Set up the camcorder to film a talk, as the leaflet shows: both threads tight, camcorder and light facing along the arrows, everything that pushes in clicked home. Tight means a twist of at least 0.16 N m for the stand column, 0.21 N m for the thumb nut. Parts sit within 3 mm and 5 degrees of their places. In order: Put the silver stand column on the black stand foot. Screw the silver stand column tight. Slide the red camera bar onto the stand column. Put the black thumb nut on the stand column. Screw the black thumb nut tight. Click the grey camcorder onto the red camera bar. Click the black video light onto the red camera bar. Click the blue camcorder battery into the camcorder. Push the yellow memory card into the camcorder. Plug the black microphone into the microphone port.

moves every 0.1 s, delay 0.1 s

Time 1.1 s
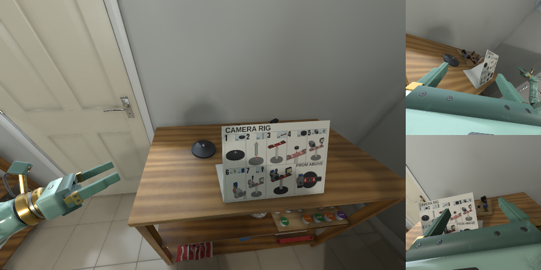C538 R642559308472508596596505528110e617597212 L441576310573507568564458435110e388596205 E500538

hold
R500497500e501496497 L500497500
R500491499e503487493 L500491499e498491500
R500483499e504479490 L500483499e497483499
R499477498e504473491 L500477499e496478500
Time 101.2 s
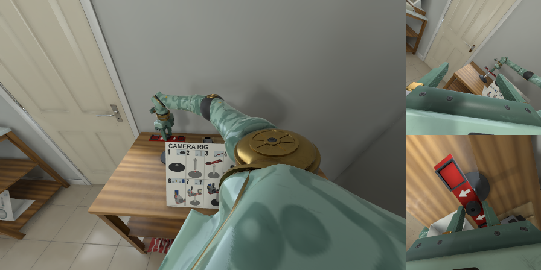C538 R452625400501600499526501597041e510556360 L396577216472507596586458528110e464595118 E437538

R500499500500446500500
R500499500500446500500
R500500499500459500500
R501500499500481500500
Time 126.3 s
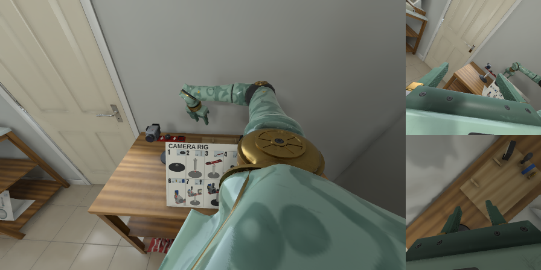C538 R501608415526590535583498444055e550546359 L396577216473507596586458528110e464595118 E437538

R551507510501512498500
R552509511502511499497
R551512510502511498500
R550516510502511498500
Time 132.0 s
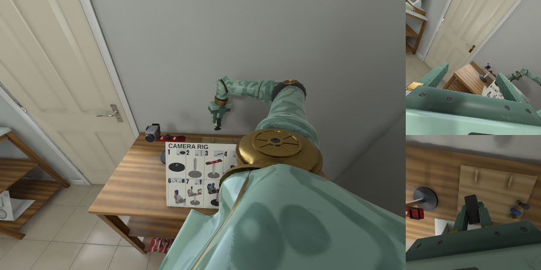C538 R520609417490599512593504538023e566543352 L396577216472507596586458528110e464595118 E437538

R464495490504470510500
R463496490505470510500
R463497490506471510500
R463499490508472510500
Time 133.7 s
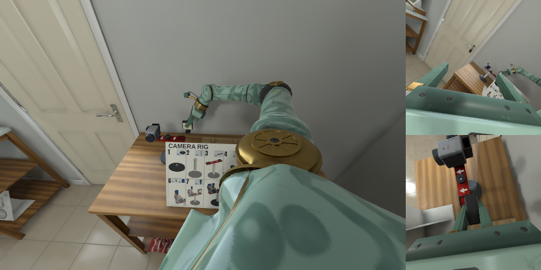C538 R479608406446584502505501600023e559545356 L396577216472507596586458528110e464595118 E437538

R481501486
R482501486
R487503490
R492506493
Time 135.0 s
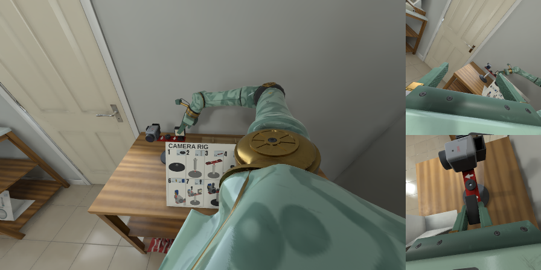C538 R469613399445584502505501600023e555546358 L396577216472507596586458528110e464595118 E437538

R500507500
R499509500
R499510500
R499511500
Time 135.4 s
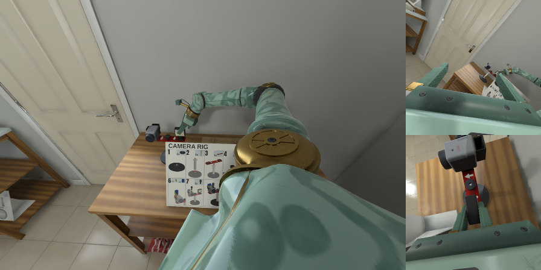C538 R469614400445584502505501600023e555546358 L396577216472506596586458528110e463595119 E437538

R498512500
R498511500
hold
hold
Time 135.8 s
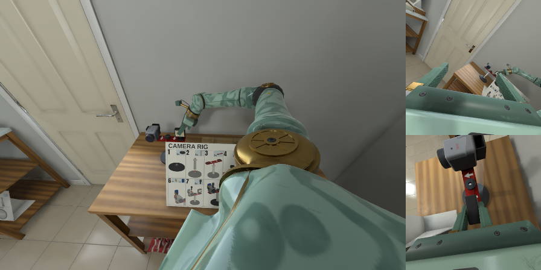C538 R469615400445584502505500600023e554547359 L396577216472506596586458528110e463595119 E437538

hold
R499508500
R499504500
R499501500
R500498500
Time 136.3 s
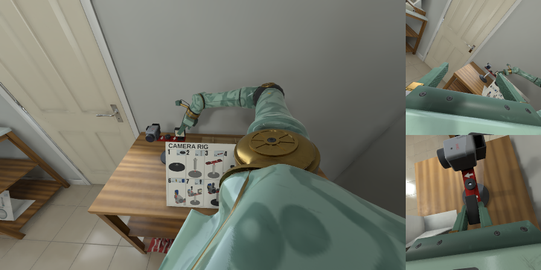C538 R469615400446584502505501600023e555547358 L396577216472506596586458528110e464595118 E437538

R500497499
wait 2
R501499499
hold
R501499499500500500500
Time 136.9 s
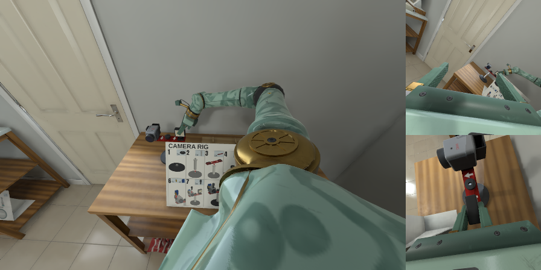C538 R469615399446584502505501600023e555546358 L396576216472507596586458528110e464595118 E437538

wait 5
R500499500500500500513
hold
hold
hold
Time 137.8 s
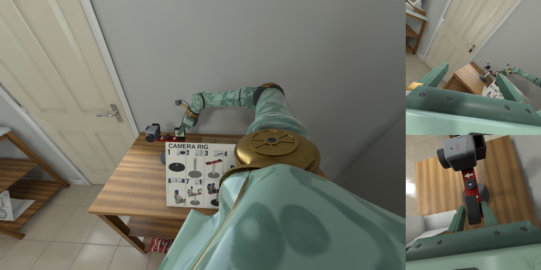C538 R469614399446584502505501600036e555546358 L396576216472507596586458528110e464595118 E437538

R501497500
R503486499
R506475499
R512471499499502499500
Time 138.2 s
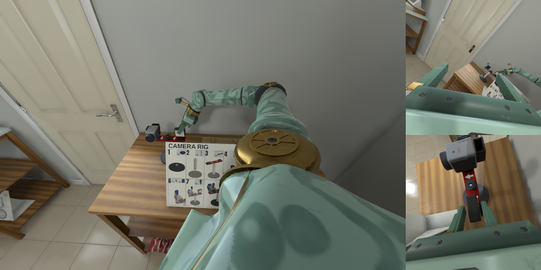C538 R470610399446584502505501600036e556546357 L396577216472507596586458528110e464595118 E437538

R519474499497505498500
R532483500495512496500
R544494500493518493500
R552502499492522492500
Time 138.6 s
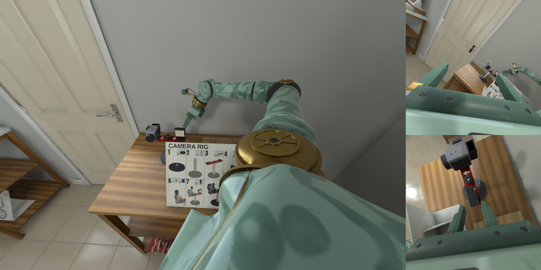C538 R481601399450587505519505598036e564543354 L396577216472507596586458528110e464595118 E437538

R555506499493524493505
R554509500493525493500e527494480
R555511500494526493503
R554512500495525493500
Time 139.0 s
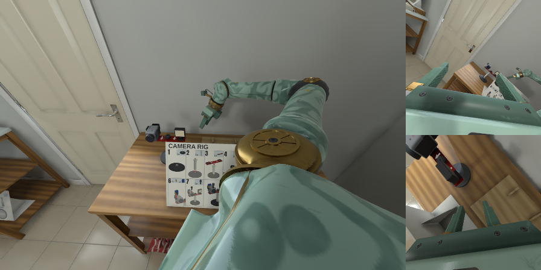C538 R505604399463592512554511583044e576539346 L396577216472507596586458528110e464595118 E437538

R555513499496525494504
R555514499497526494500
R553516499498525495503e516497482
R552520500499525496500
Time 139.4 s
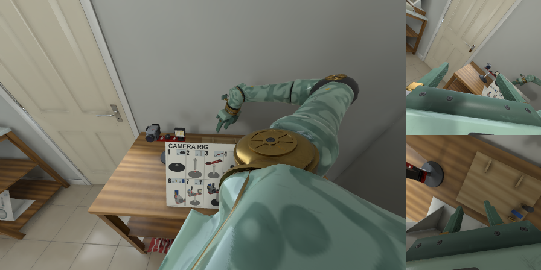C538 R529610399478596518583509555051e585535337 L396577216472507596586458528110e464595118 E437538

R550524500500524496500
R549527500500523496500
R545530499501522497500
R543533499502521497500e505509494
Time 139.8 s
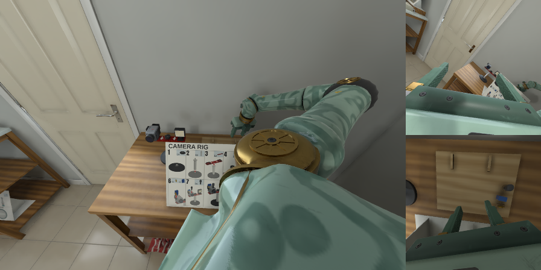C538 R551621399491597524598504521051e590535331 L396577216472507596586458528110e464595118 E437538

R540535500502519498503e504514496
R536536500503517498500
R530534500503515498500
R522527500502511499500
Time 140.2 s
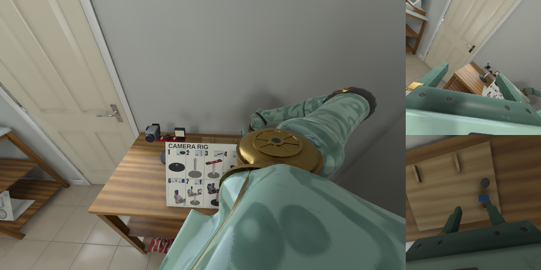C538 R568637398501596529600501493054e592540329 L396577216472507596586458528110e463595118 E437538

R515518500502507499500
R508508499
R502502499
R500500500500500500500
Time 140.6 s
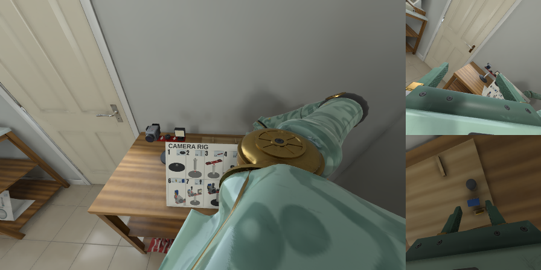C538 R574643398505595531599500484054e591544330 L396577216472507596586458528110e464595118 E437538

hold
hold
R500506502499501500500
R500513504
R500515504499501499500
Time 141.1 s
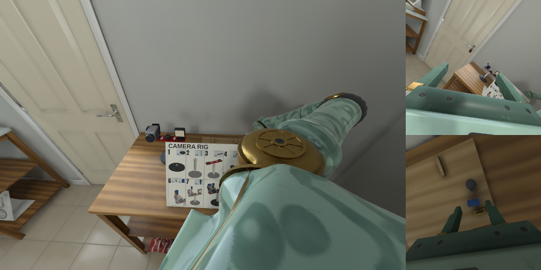C538 R574645399505595530599500483054e590545331 L396577216472507596586458528110e464595118 E437538

R500514503e495510506
R500512502
R501509501
R501504501
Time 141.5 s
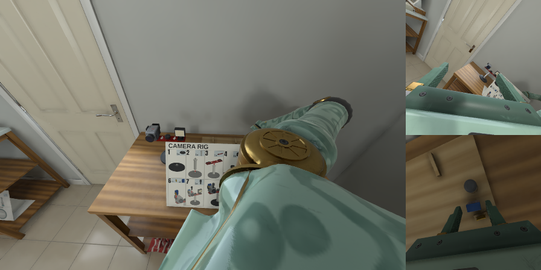C538 R574651400506596529598499483054e588549334 L396576216472507596586458528110e464595118 E437538

hold
hold
R500500500500500500460
R500500500500500500460
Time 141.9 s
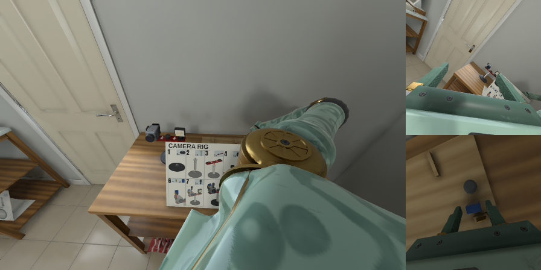C538 R574652400506595529598499483054e587549335 L396576216472507596586458528110e464595118 E437538

R500499500500500500460
R500500499500500500490
R500500499500500500490
R500499500500500500490
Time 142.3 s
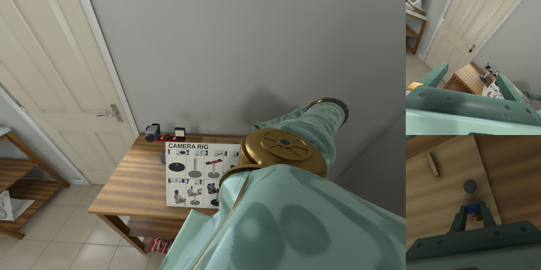C538 R574652400506595529598499483031e587549335 L396576216472507596586458528110e464595118 E437538

hold
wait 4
R499488500
R498476500
R496469499
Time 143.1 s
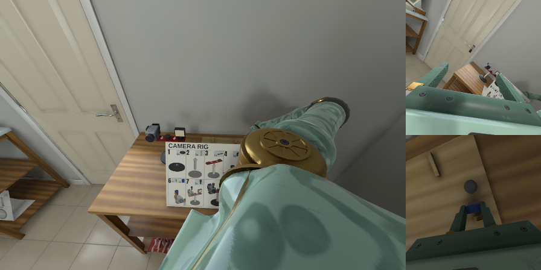C538 R574650400506595529598499483031e588548334 L396576216472507596586458528110e464595118 E437538

R492467500501500501500
R486463501500499501500
R481461501500499501500e505485492
R476458501500499501500e504486493
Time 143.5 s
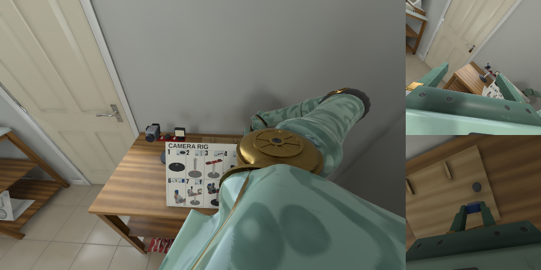C538 R570635401505595530599500483031e591540330 L396576216472507596586458528110e463595118 E437538

R472456501500498501500e500485498
R467457502500498501500e497487502
R462461503500498501500
R457467504500498501500
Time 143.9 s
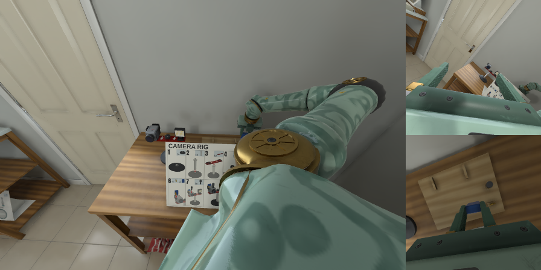C538 R558617401503595530599501485031e591534329 L396577216472507596586458528110e464595118 E437538

R453472505500498500500
R451478506500497500500
R449483505500497500500
R448488506500497500500e477510525
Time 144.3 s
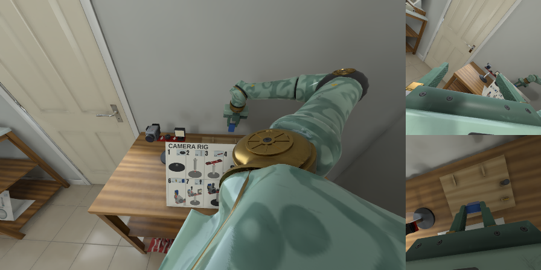C538 R538604403502595530599502489031e585532336 L396577216472507596586458528110e464595118 E437538

R447490506500497500500e472513527
R447491506500497500500e468513527
R448492506500497500500e467516525
R446492506
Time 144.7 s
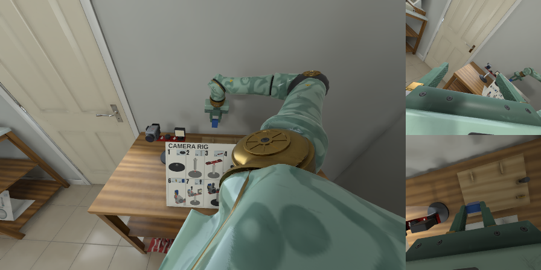C538 R515600406501596530600501493031e573536348 L396576216472507596586458528110e464595118 E437538

R446492506501498500500
R447493506501497500500
R447493505500497500500
R447494503
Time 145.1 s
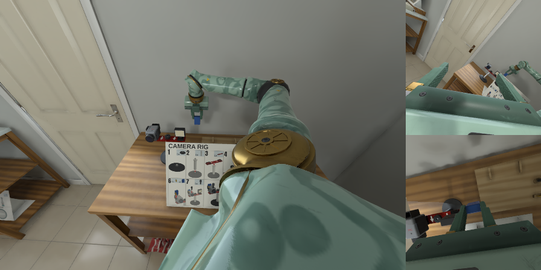C538 R491597408500596530600501497031e555544358 L396577216472507596586458528110e464595118 E437538

R447496501
R447497499
R448498497502501500500
R450500495e452497500
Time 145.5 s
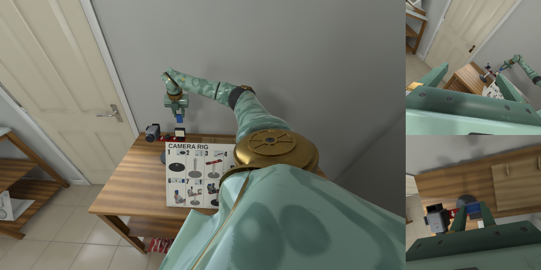C538 R467595409500596529600501499031e532550362 L396577216472507596586458528110e464595118 E437538

R454502494501502500500e456491497
R464501494501502500500e464492496
R477501495501502500500e477496496
R489501498e488497498
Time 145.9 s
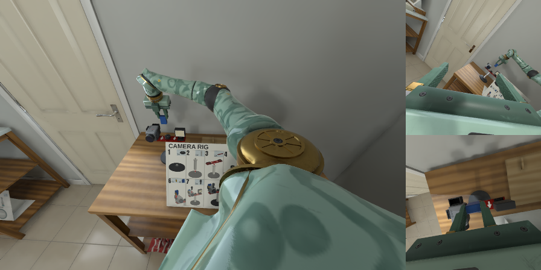C538 R448596407502595530600500496031e513548361 L396577216472507596586458528110e464595118 E437538

R497500500e498499499
hold
hold
hold
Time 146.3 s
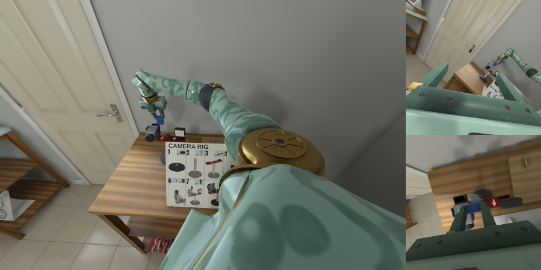C538 R444596406502595530600500495031e510548361 L396576216472507596586458528110e464595118 E437538

hold
R493500504
R485501509e478495494
R481501510
R481499511
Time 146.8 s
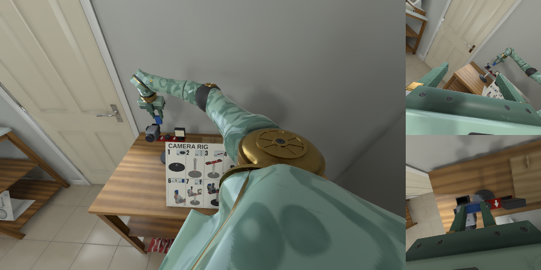C538 R442597407502595530600500495031e505547359 L396576216472507596586458528110e463595118 E437538

R484501509500500500500
R488503507
R493506504
R498508501
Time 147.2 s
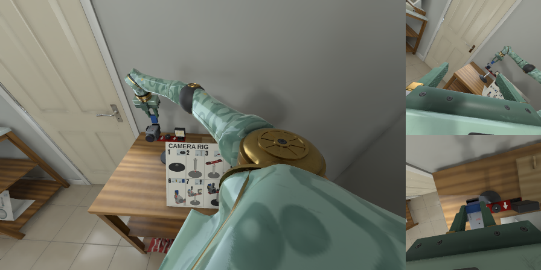C538 R434598412502596529600500495031e493546354 L396577216472507596586458528110e464595118 E437538

R500508500
R501507500
R500506500
R500505500
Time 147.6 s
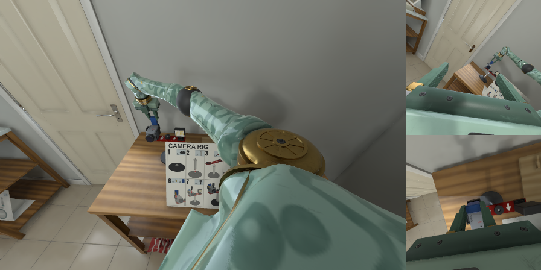C538 R433601412502595530600500495031e491548354 L396577216472507596586458528110e464595118 E437538

R500503499
hold
hold
R500503500
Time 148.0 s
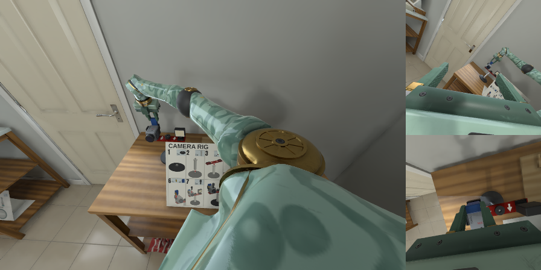C538 R433603412502595530600500495031e491549354 L396577216472507596586458528110e464595118 E437538

R500507500
R500509500
R500510500
R500511500
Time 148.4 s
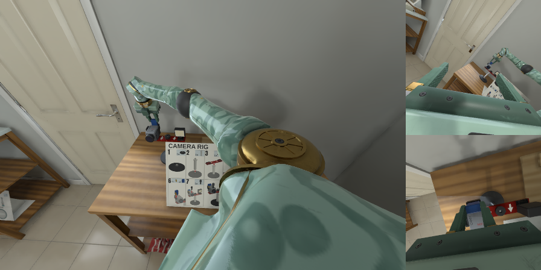C538 R433605413502595530600500494031e491550354 L396577216472507596586458528110e464595118 E437538

R500510500
R500511500
R500512500
R500511501
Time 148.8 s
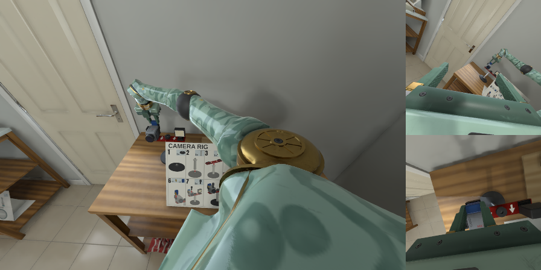C538 R433608413502595531600500495031e490551354 L396577216472506596586458528110e463595119 E437538

R500508501
R500507500
hold
hold
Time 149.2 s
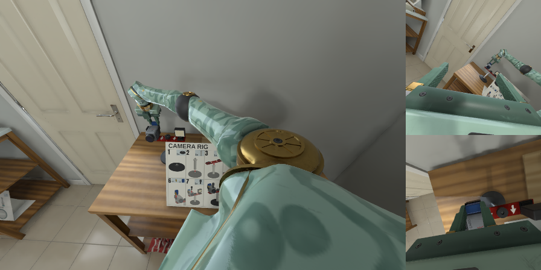C538 R433610413502595530600500495031e490552353 L396577216472506596586458528110e463595119 E437538

hold
R500505501
R500503500
R500500500
R500498500
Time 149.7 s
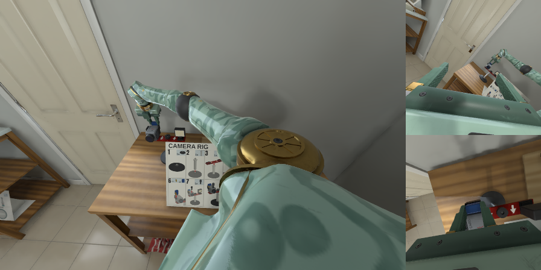C538 R433609413502595530600499495031e490552353 L396577216472507596586458528110e464595118 E437538

hold
hold
R500498500500500500513
hold
hold
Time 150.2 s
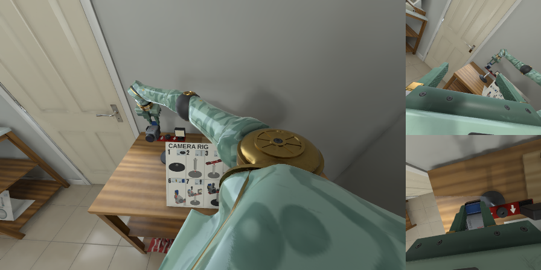C538 R434609412502596529600499495033e490552353 L396576216472507596586458528110e464595118 E437538

hold
R501493499
R501482498
R509478496500502500500
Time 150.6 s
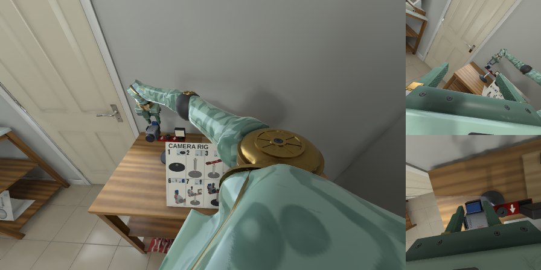C538 R433609412502596529600499495044e491551353 L396577216472507596586458528110e464595118 E437538

R523483494499507501500
R538492493498512501500
R549499493497515500500
R554503493497517499497
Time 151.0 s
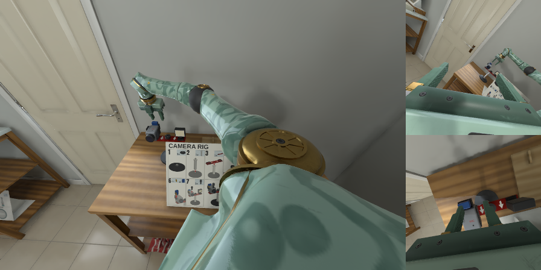C538 R440601410504596529599500487044e504548359 L396577216473507596586458528110e464595118 E437538

R555505492497518499500
R555506491497518499500
R555507491497518499500
R555508492498517498496
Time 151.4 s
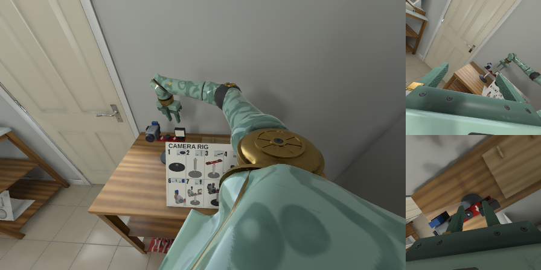C538 R466602407512596524591499460041e526548363 L396577216473507596586458528110e464595118 E437538

R554508492498517498500
R554508492498518498500
R555509492499518497500
R555509492500518497495
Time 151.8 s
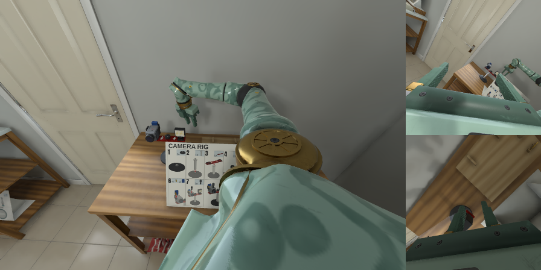C538 R490605403519596518578496437037e544547361 L396577216473507596586458528110e464595118 E437538

R554508492500518498500
R554508491500517497500
R554508492500517497500
R553510492501517497496
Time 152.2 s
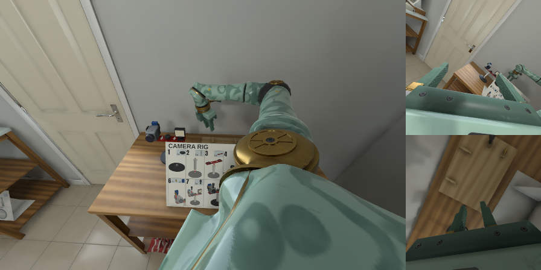C538 R514609400527595512558494419032e560544356 L396577216473507596586458528110e464595118 E437538

R552512492502517496500
R551515492502516496500e522495486
R549519493502515497500e519498487
R547524493502514497497e515498489
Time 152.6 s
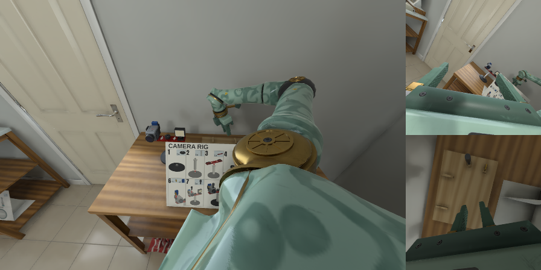C538 R538614396535593507535494406028e572540349 L396576216472507596586458528110e464595118 E437538

R545528493502514496500e511502492
R542533494502513496500e506503495
R538536495502512497500e501503499
R534536495502511497500e498507502
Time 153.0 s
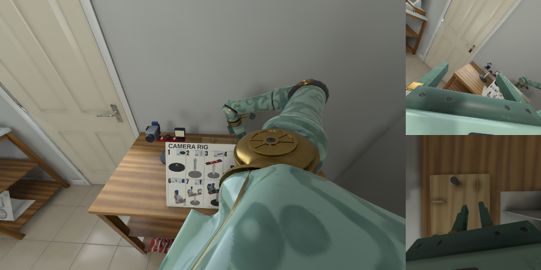C538 R558627393541591502514496401025e576540345 L396576216472507596586458528110e463595118 E437538

R530536496503509497500
R525533496502507498500
R517524497501505499500
R510514499501503499500
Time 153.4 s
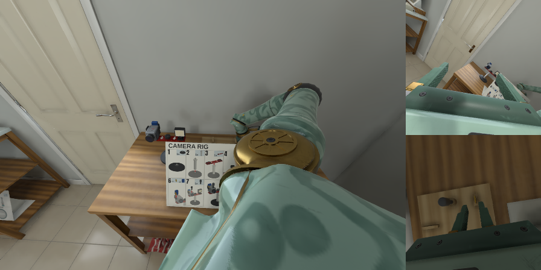C538 R572643391545589499499499400025e574543347 L396576216472507596586458528110e463595118 E437538

hold
hold
hold
hold
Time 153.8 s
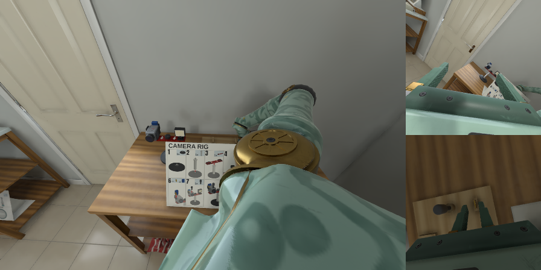C538 R574646391546589498496500400025e572545349 L396576216472507596586458528110e464595118 E437538

R503509499
R505517498500501500500
R504517499
R503513499
